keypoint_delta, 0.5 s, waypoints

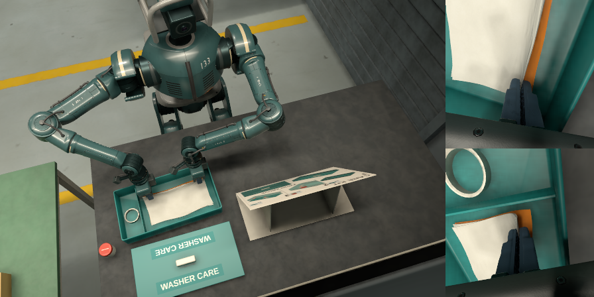R -325 1169 411, 8 98 -20, -31 22 93, 3. L -135 1169 477, 6 98 -20, -31 21 93, 2. Base. Camera 1201, -3 88 47, 100 3 0

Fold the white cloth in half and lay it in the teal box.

R501500501502500495499502503 L502500499501498497498500505 B500500500
